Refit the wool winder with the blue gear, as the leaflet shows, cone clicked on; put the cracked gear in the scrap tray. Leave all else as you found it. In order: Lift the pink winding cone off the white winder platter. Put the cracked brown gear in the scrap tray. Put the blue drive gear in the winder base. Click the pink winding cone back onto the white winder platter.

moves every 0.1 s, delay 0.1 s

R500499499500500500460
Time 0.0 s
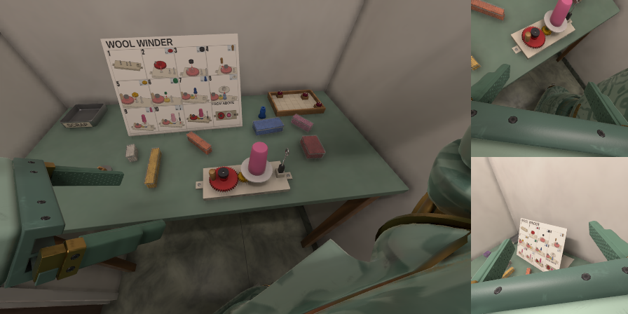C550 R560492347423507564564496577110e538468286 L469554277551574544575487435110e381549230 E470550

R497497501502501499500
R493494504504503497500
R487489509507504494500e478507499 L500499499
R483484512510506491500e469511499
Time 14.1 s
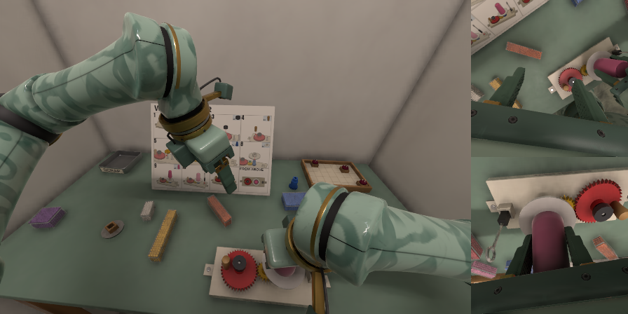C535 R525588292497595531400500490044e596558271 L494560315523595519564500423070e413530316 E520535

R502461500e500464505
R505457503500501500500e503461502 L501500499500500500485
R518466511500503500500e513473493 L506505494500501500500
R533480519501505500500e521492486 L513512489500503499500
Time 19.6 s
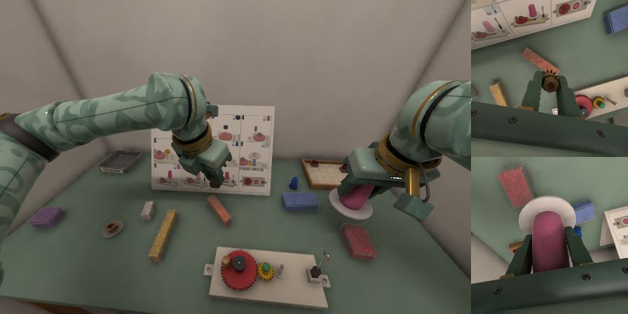C535 R566571316504594533401500512044e614552257 L485572333516595527587499451022e404537313 E520535

L456488531500484500500
L456490530500485500500
L455491530500485501500
L455493530501484501500
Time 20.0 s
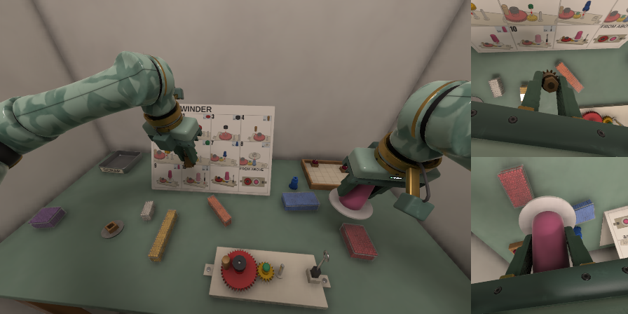C535 R566571316504594533401500512044e614552257 L466567346509595529596499473022e394537306 E520535

L454495529501484500500
L453498528501485500500
L453500528501486501500
L453503527501486501500
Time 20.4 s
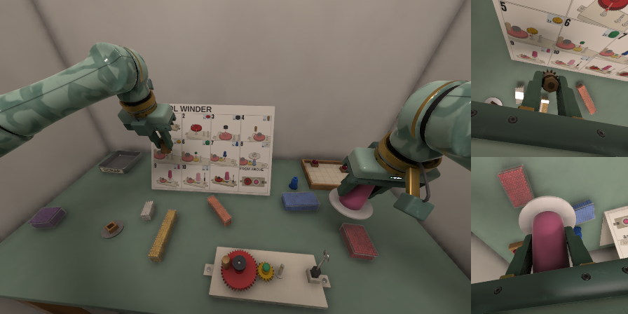C535 R566571316504594533401500512044e614552257 L446566359502595531600499495022e388538300 E520535

L453506527501486501500
L453509526501486500500
L454512526501487500500
L454515525501488501500
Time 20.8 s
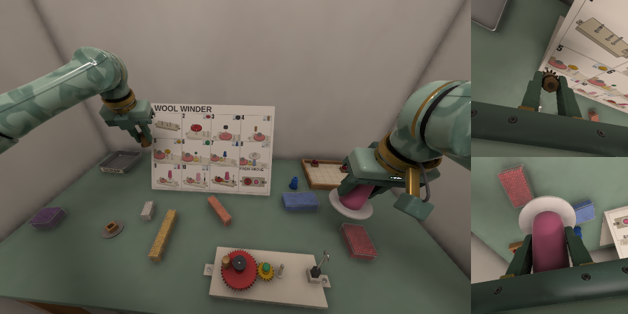C535 R566571316504594533401500512044e614552257 L425569370496595530599499516022e385541298 E520535

L455517524501488501500
L457521524502488501500
L458524523502489501500
L459527522502490501500
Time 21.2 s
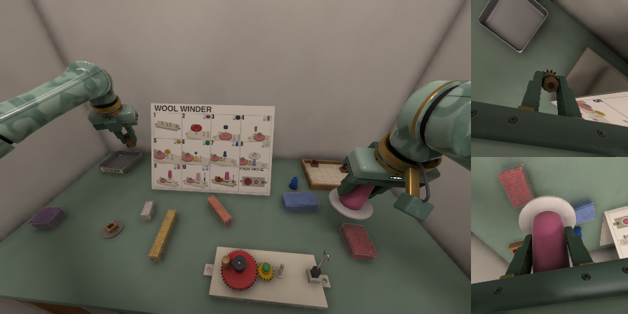C535 R566571316504594533401500512044e614552257 L406578380490595530594500533021e385543298 E520535

L461529522502491501500e505505505
L463530521502492501500
L466528519502492501500
L473523515501494501500
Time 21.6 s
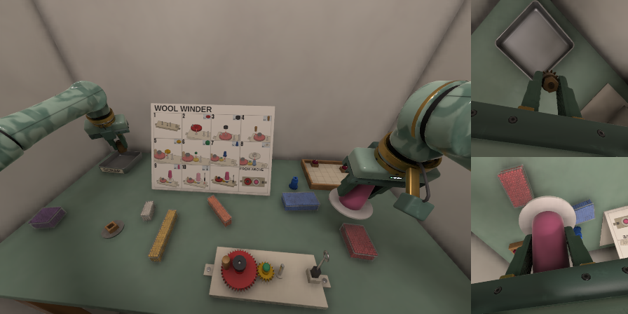C535 R566571316504594533401500512044e614552257 L389591389486595529589500546021e389546301 E520535

L482516510501496501500
L491508505
hold
hold
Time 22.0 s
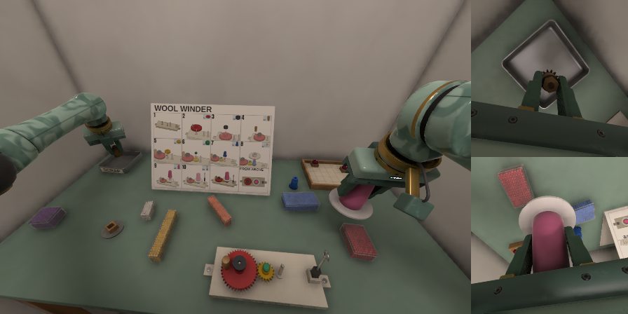C535 R566571316504594533401500512044e614552257 L382597392483594529586500551021e391548304 E520535

hold
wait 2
L501499500
L502499500
hold
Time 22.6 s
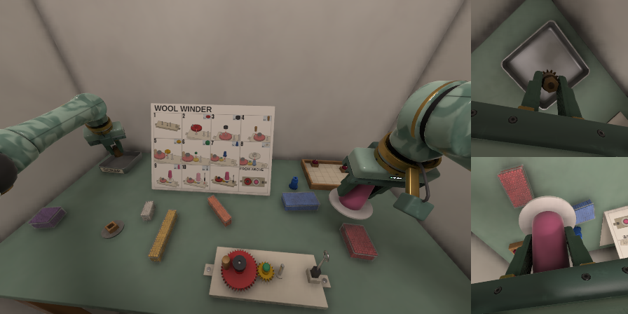C535 R566571316504594533401500512044e614552257 L382597393483594529586500550021e391548304 E520535

L501499500
hold
hold
L500508495
L501518491
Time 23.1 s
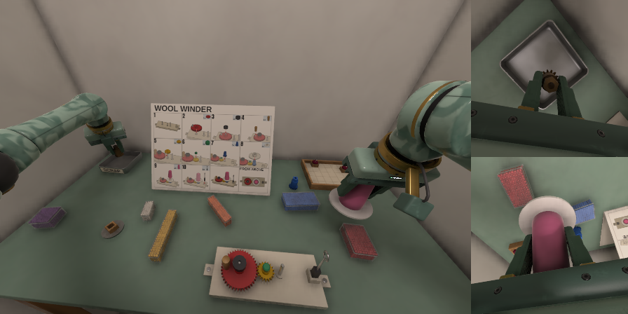C535 R566571316504594533401500512044e614552257 L383598392483594529586500550021e391548303 E520535

L500523493
L500523497
L500519499
L500514499500500500519
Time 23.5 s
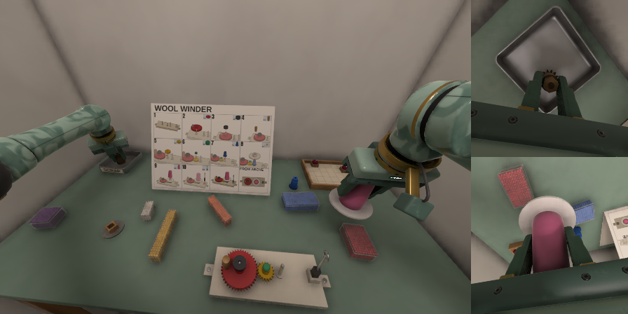C535 R566571316504594533401500512044e614552257 L383607390483594529586500550021e390551302 E520535

hold
L500501499
hold
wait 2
L500487500
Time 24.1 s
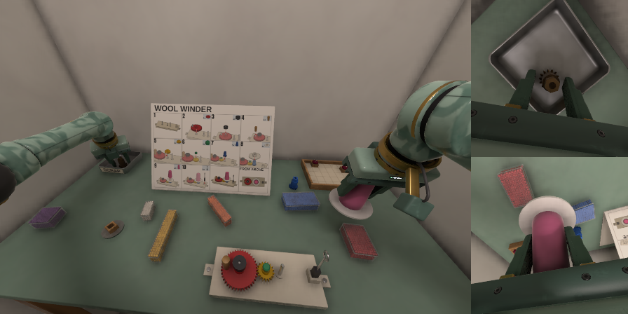C535 R566571316504594533401500512044e614552257 L383610390483594529586500550040e390552302 E520535

L501474499500500500515
L505462495
L510457489
L521463479
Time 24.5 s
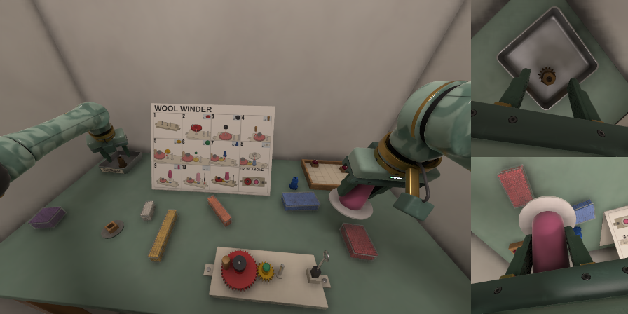C535 R566571316504594533401500512044e614552257 L384597389483594529586500550055e387548300 E520535

L533474470499500499500
L538480465498501499500
L539482464497501499500
L540482465
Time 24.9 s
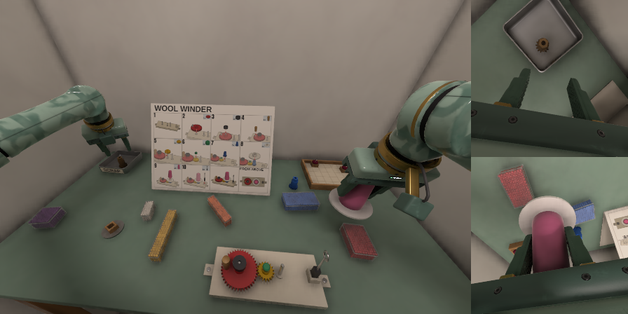C535 R566571316504594533401500512044e614552257 L398586377484594529587500550055e381545293 E520535

L541483466498500499500e496493495
L543483468497500499500e500492500
L545484470497501499500
L547485473498502499500
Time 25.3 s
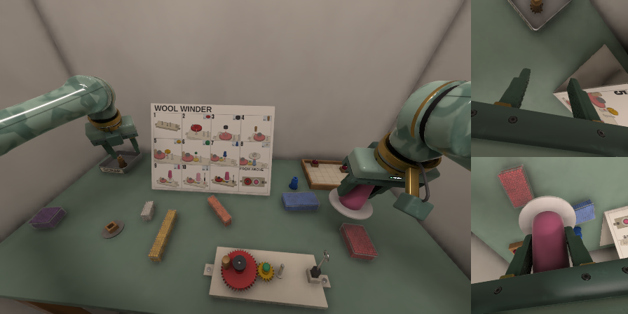C535 R566571316504594533401500512044e614552257 L418578362485595527587500549055e381542292 E520535

L548486475498503499500
L550486478498503499500
L551487481499503500500
L552488483499503500500
